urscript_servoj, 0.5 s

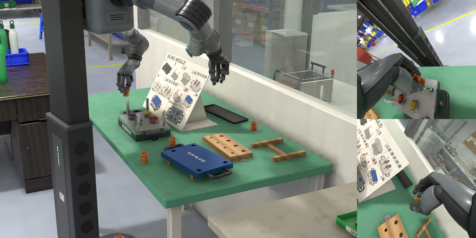R joints 18 80 -60 126 19 -36 57, 463 -221 252, 0 0 -100, 92 40 1, 24, tips 17 26 124, 25 67 124, 6 67 124, -13 40 66. L joints 33 64 -81 129 83 -64 -88, 224 139 170, -1 0 -100, 88 47 -1, 20, tips 17 -27 124, 25 -63 124, 6 -63 126, -14 -43 56. Torso joints 925. Base. Camera -883 -1887 828, 54 78 -33, 82 -57 -1
servoj([0.3139, 1.3905, -1.0511, 2.2025, 0.3398, -0.6284, 0.9951]) # right
rq_move(190) # right
set_thumb([0.017, 0.026, 0.124]) # right
set_index([0.025, 0.067, 0.124]) # right
set_middle([0.006, 0.067, 0.124]) # right
set_ring([-0.013, 0.040, 0.066]) # right
servoj([0.5731, 1.1161, -1.4115, 2.2519, 1.4411, -1.1249, -1.5420]) # left
rq_move(203) # left
set_thumb([0.017, -0.027, 0.124]) # left
set_index([0.025, -0.063, 0.124]) # left
set_middle([0.006, -0.063, 0.126]) # left
set_ring([-0.014, -0.043, 0.056]) # left
set_torso([0.925])
set_base([0.000, 0.000, 0.0000])

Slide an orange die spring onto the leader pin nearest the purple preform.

servoj([0.3140, 1.3906, -1.0512, 2.2017, 0.3410, -0.6269, 0.9945]) # right
set_thumb([0.017, 0.026, 0.123]) # right
set_index([0.026, 0.068, 0.124]) # right
set_ring([-0.013, 0.040, 0.067]) # right
servoj([0.5981, 1.0560, -1.4267, 2.2079, 1.4420, -1.1706, -1.5774]) # left
rq_move(242) # left
set_thumb([0.018, -0.044, 0.119]) # left
set_index([0.024, -0.056, 0.122]) # left
set_middle([0.006, -0.053, 0.122]) # left
set_ring([-0.013, -0.042, 0.057]) # left
set_base([0.000, 0.000, -0.0001])
